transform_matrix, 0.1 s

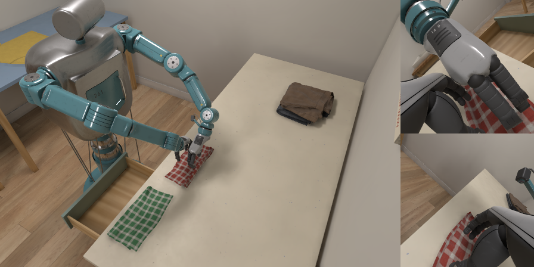R 516 37 829, 0 2 -100, 1 100 2, 56, tips 15 11 125, 21 83 125, 4 83 126. L 584 37 828, -1 -1 -100, -7 100 -1, 57, tips 15 -11 124, 21 -83 126, 4 -83 125. Base. Camera 1034 -691 1852, -36 61 -71, 86 51 0
right matrix: -1.000 0.006 -0.003 0.516 0.005 1.000 0.019 0.037 0.003 0.019 -1.000 0.829; gripper: 0.056; thumb: 0.015 0.011 0.125; index: 0.021 0.083 0.125; middle: 0.004 0.083 0.126
left matrix: -0.998 -0.066 -0.007 0.584 -0.066 0.998 -0.014 0.037 0.008 -0.014 -1.000 0.828; gripper: 0.057; thumb: 0.015 -0.011 0.124; index: 0.021 -0.083 0.126; middle: 0.004 -0.083 0.125
base: 0.000 0.000 0.000

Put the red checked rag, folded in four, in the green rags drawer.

right matrix: -1.000 0.007 -0.001 0.517 0.007 1.000 0.020 0.038 0.001 0.020 -1.000 0.812
left matrix: -0.998 -0.070 -0.001 0.585 -0.070 0.997 -0.019 0.034 0.002 -0.018 -1.000 0.810; thumb: 0.015 -0.010 0.124; index: 0.021 -0.083 0.125
